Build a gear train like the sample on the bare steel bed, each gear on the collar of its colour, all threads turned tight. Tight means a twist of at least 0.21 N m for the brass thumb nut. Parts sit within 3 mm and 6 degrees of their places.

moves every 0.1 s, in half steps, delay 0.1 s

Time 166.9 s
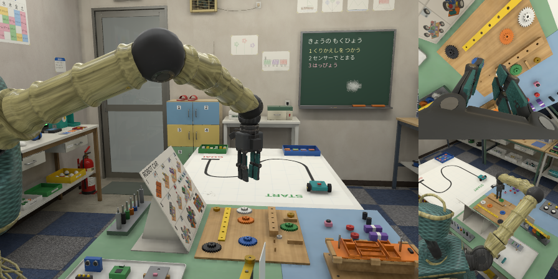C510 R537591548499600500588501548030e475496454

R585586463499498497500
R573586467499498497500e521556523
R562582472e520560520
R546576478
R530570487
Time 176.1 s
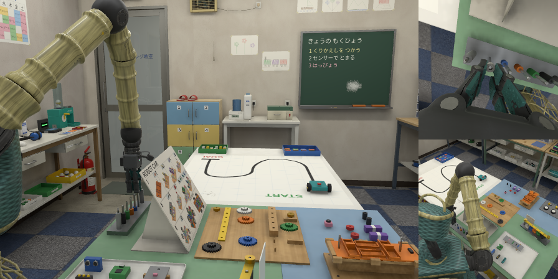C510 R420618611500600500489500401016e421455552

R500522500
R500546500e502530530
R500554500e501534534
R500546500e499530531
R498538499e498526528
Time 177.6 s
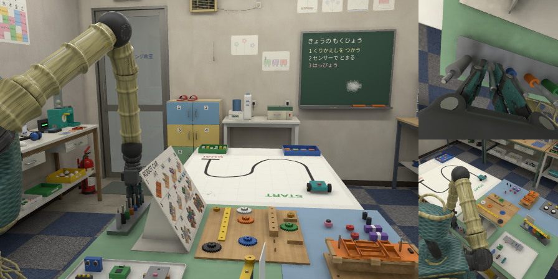C510 R420634611500600500489500401023e421466563

hold
hold
hold
hold
R500472500
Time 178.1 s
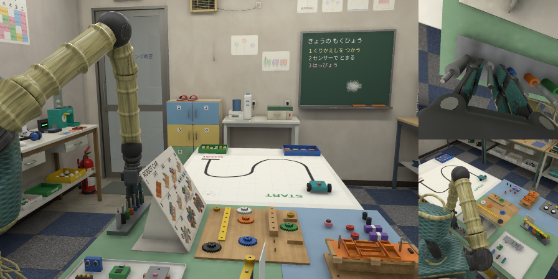C510 R420634611500600500489500401027e421466563

R500440500
R500406500e506440437
R500386500e507432421
R504376501e505428412
R506374499499498502500e505434410
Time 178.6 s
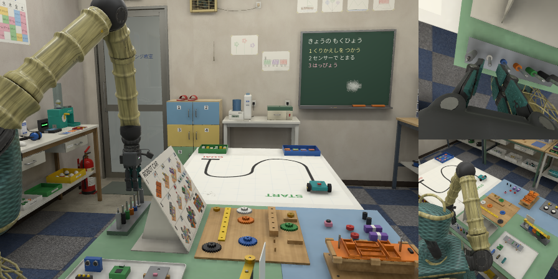C510 R420612611500600500489500401027e421454550

R510372499499496502500e507442406
R519374501500492500540e510452406
R530376498498488499540e516462407
R541380496497486501540
R557388497499486502527
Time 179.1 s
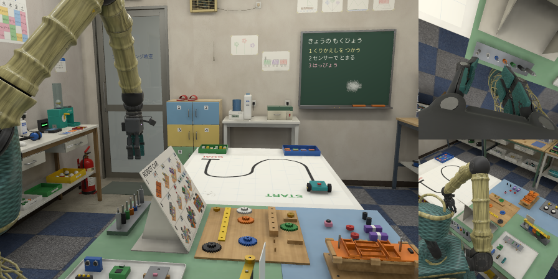C510 R425578610501600500497500400064e423438525

R574400497499484502500e536496423
R594422495500480500500e548512436
R608448493498478499500e553524449
R619476490498478499500e558538464
R626498490500478500500e563546474
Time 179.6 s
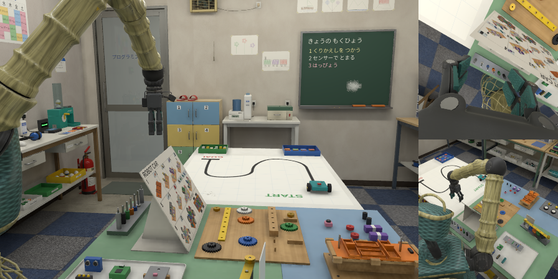C510 R451556608500600500516500401078e436441504

R626520490500478500500e563554484
R624536491498478499500e562560493
R618550492499478497500e560564499
R615558493499478497500
R609568491501478498500
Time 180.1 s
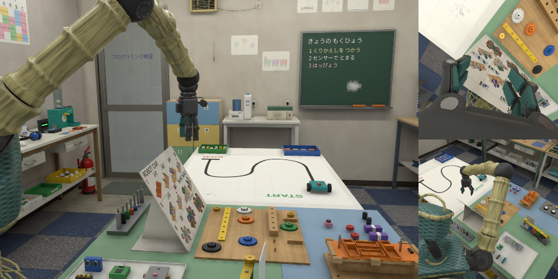C510 R481564606500600500534500406078e450454501

R606574491501480498500
R604580492501482498500e550576512
R599584491499484497500e546578514
R594590493499486497500e541580518
R588594494501488498500e537580520
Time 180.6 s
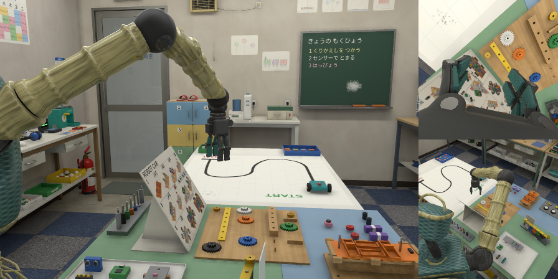C510 R512587603499600499551500414078e466478505

R583598495501492498500e533582522
R575598495e529582524
R564596494501498496500e525578524
R551592495
R533582498501500498500
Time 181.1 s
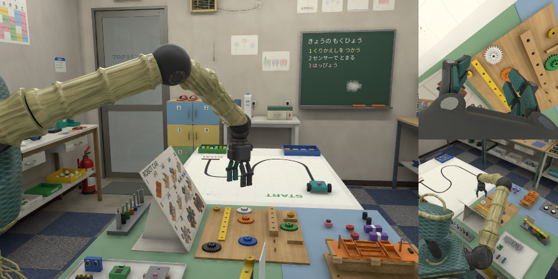C510 R529610602500600499555500416078e473496511

R520574499
R509562501
R502550501
R499532502
R497520501
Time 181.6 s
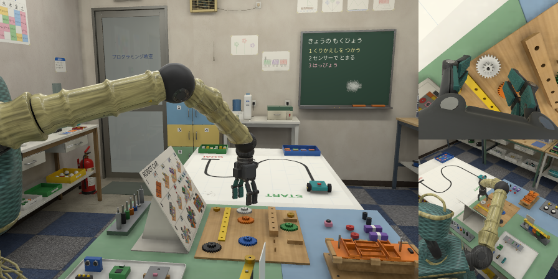C510 R534627602500600500555500416078e475509516

R500508500
R500502500
hold
hold
hold
R498512499
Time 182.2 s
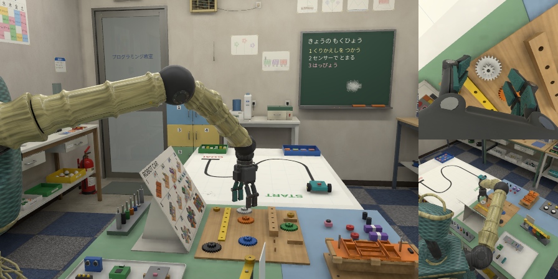C510 R533629602500600500555500416078e475510516

R498522496e505516496
R498526496
R498524499
R499520502
R499512502
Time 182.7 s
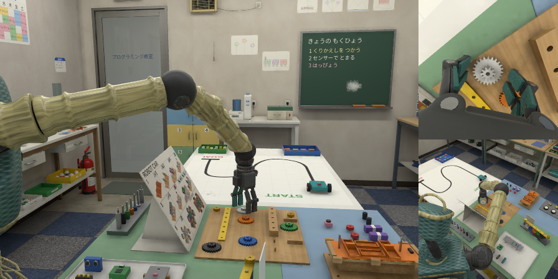C510 R533636601500600500555500416078e476514517

R500506500
hold
hold
R497498501500500500460
R497498501500500500460
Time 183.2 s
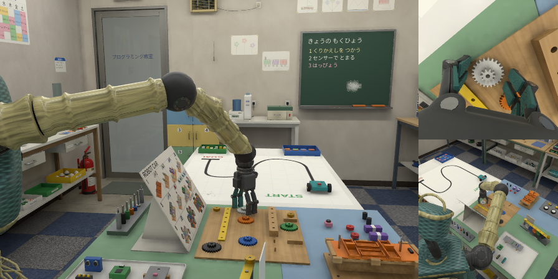C510 R533637601500600500555500416078e476515517

R500500500500500500460
R500500500500500500460
R500500500500500500490
R500500500500500500490
R500500500500500500490
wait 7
R500502500
hold
hold
R497472501
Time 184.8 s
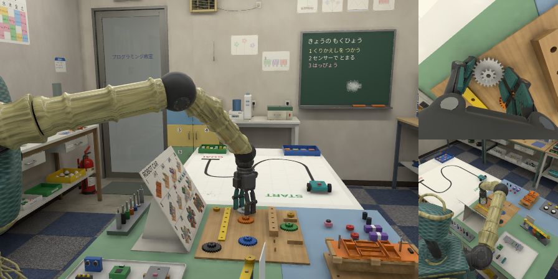C510 R533636601500600500555500416061e476515517

R493440500500498500500
R479404503500492500500e492436476
R462386503500484500500e489424466
R448380506500480500500e483414465
R436384506499480502500e479414467
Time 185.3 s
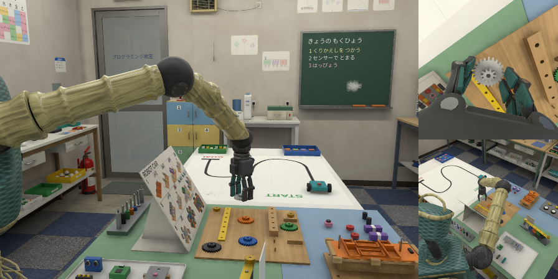C510 R528616601501600501561500421061e473497510

R426390506499480502500e478420468
R421392507499480502500e475424469
R415396508499480502500e473428472
R411400508499480502500e470430473
R405406509497480501500e468436476
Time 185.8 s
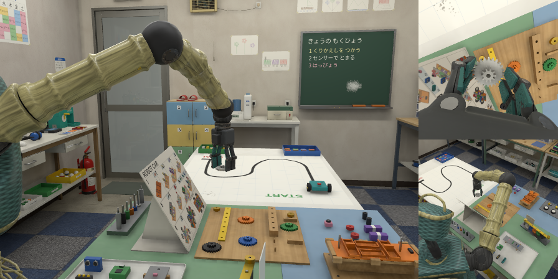C510 R510589603501600501573500432061e468480503

R402410510499480502500
R398414509499480502500
R394418511499478502500
R387428511499478502500e469452489
R382438511498480503500e471458490
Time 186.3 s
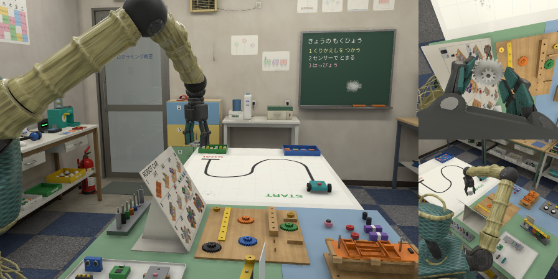C510 R480564605501600501586499449061e456460496

R378450510499480502500e468460498
R374464512499480502500e468464505
R374488512499480502500e473472516
R380514511499480502500e478482526
R392548510499482502500e487496537
